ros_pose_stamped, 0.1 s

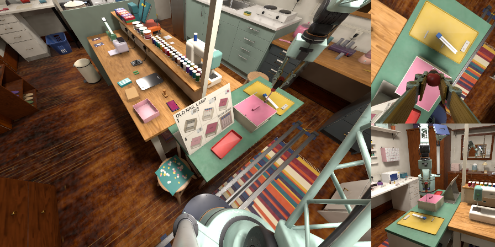R 867 61 1071, 0 0 -100, -2 -100 0, 31. Base. Camera 41 245 1565, 48 27 -83, 50 -87 0
pose: {position: {x: 0.8672, y: 0.0615, z: 1.0712}, orientation: {x: 1.000, y: -0.010, z: 0.000, w: 0.002}}
gripper: {position: 0.0313}
base: {forward: 0.0000, left: 0.0000, turn_left: 0.000}

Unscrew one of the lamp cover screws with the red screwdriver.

pose: {position: {x: 0.8663, y: 0.0621, z: 1.0692}, orientation: {x: 0.984, y: 0.176, z: 0.000, w: -0.003}}
gripper: {position: 0.0000}
